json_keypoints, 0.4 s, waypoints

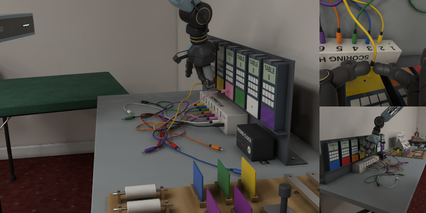R 810 152 120, 15 37 -92, -31 90 31, 3, tips 0 -16 158, 30 102 174, 0 10 159, -30 103 174. Base. Camera 703 -1194 411, -4 96 -27, 100 4 -3
{"arm": {"points": [792.0, 108.3, 229.8, 813.5, 141.8, 116.0, 806.2, 162.6, 123.1], "thumb": [0.0, -16.1, 158.3], "index": [30.3, 101.8, 174.0], "middle": [0.0, 10.4, 159.0], "ring": [-30.3, 102.8, 173.5]}, "base": [0.0, 0.0, 0.000]}

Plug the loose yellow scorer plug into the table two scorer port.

{"arm": {"points": [792.0, 101.4, 227.8, 812.7, 135.9, 114.3, 806.8, 154.0, 120.4], "thumb": [0.0, 1.7, 145.5], "index": [30.3, 108.3, 169.7], "middle": [0.0, -15.4, 139.8], "ring": [-30.3, 107.5, 170.3]}, "base": [-0.1, 0.0, -0.001]}
